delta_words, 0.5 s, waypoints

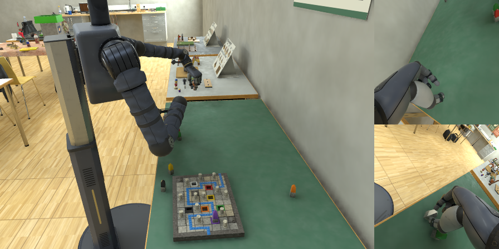R -115 686 1257, 0 100 0, -48 0 88, 10, tips 15 30 125, 15 64 126, 7 44 74, -10 40 66, -21 39 59. L 24 590 1666, 0 100 0, -70 0 71, 8, tips 15 -30 124, 15 -64 126, 6 -43 74, -10 -40 66, -21 -39 60. Base. Camera 732, -2 46 89, 100 3 0

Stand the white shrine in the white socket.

R left 1 down 2 tipaway 0 close 10t500504499i501491500m500500500r500500500l500500500 L right 0t500500500i500500500m500500500r500500500l500500500 B500500500
